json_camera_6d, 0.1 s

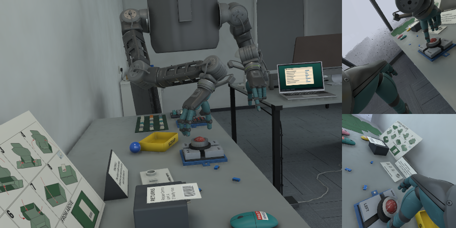R 92 51 1110, 8 98 21, -81 18 -55, 88, tips 15 -5 124, 24 98 126, 6 98 125, -10 40 66. L 328 -34 1276, 8 97 21, -5 -21 98, 71, tips 15 12 123, 15 -104 124, 6 -43 74, -10 -40 66. Base. Camera 391, -8 -97 -21
{"right": {"position": [0.092, 0.051, 1.110], "rotation": [0.578, 0.123, -0.807, -0.812, 0.182, -0.554], "gripper": 0.088, "thumb": [0.015, -0.005, 0.124], "index": [0.024, 0.098, 0.126], "middle": [0.006, 0.098, 0.125], "ring": [-0.010, 0.040, 0.066]}, "left": {"position": [0.328, -0.034, 1.276], "rotation": [-0.995, 0.089, -0.036, -0.054, -0.205, 0.977], "gripper": 0.071, "thumb": [0.015, 0.012, 0.123], "index": [0.015, -0.104, 0.124], "middle": [0.006, -0.043, 0.074], "ring": [-0.010, -0.040, 0.066]}, "base": [0.000, 0.000, 0.000]}

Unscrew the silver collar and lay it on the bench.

{"right": {"position": [0.093, 0.053, 1.111], "rotation": [0.556, 0.128, -0.821, -0.827, 0.179, -0.533], "gripper": 0.088, "thumb": [0.015, -0.005, 0.124], "index": [0.024, 0.098, 0.125], "middle": [0.006, 0.098, 0.125], "ring": [-0.010, 0.040, 0.066]}, "left": {"position": [0.328, -0.034, 1.276], "rotation": [-0.995, 0.089, -0.036, -0.054, -0.205, 0.977], "gripper": 0.071, "thumb": [0.015, 0.012, 0.123], "index": [0.016, -0.106, 0.124], "middle": [0.006, -0.043, 0.074], "ring": [-0.010, -0.040, 0.066]}, "base": [0.000, 0.000, 0.000]}
